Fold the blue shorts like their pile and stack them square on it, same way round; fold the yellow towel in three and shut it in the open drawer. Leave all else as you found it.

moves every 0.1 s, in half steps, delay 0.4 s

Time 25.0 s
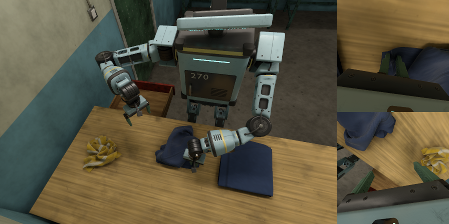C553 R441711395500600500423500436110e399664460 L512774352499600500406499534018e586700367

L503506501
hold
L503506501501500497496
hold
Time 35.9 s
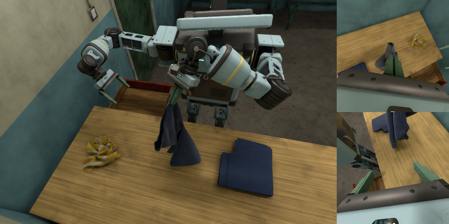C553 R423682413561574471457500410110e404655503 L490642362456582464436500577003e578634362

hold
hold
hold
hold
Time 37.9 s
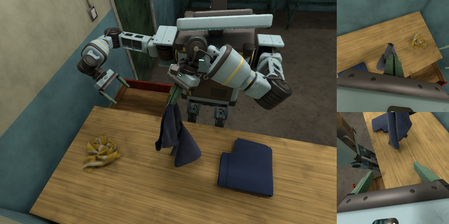C553 R423682413561574471457500410110e404655503 L490642362456582463436500577003e578634362

hold
hold
hold
hold
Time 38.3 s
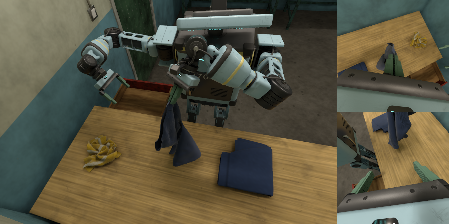C553 R423682413561574471457500410110e404655503 L490642362456582464436500577003e578634362

hold
hold
hold
hold
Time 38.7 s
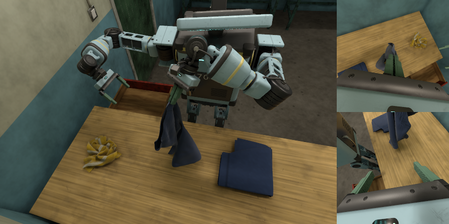C553 R423682413561574471457500410110e404655503 L490642362456582463436500577003e578634362

hold
hold
hold
hold
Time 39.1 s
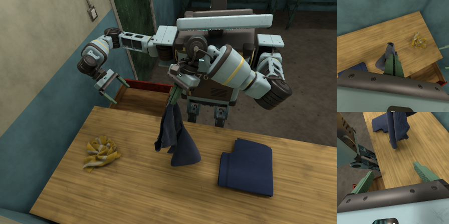C553 R423682413561574471457500410110e404655503 L490642362456582464436500577003e578634362

hold
hold
hold
hold
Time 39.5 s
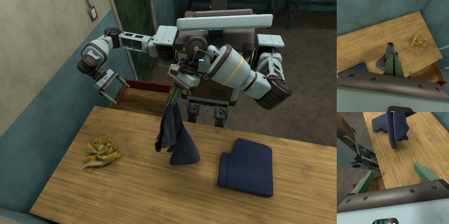C553 R423682413561574471457500410110e404655503 L490642362456582464436500577003e578634362

hold
hold
hold
hold
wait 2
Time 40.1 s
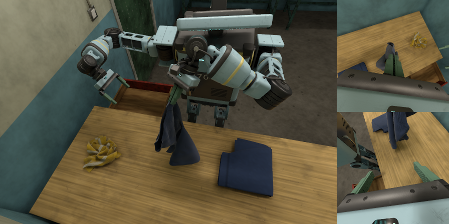C553 R423682413561574471457500410110e404655503 L490642362456582464436500577003e578634362

hold
hold
hold
hold
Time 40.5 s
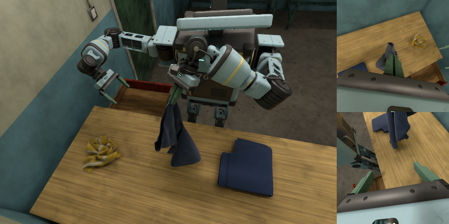C553 R423682413561574471457500410110e404655503 L490642362456582464436500577003e578634362

hold
hold
hold
hold
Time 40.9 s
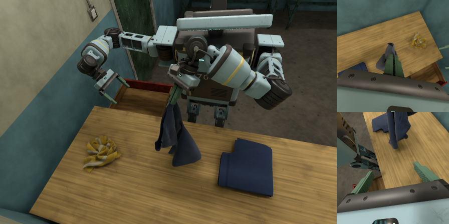C553 R423682413561574471457500410110e404655503 L490642362456582464436500577003e578634362

hold
hold
hold
hold
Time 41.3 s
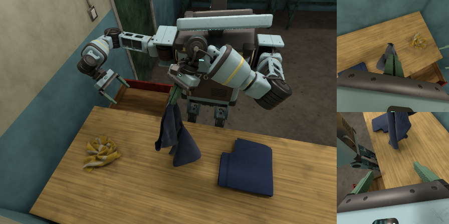C553 R423682413561574471457500410110e404655503 L490642362456582464436500577003e578634362

hold
hold
hold
hold
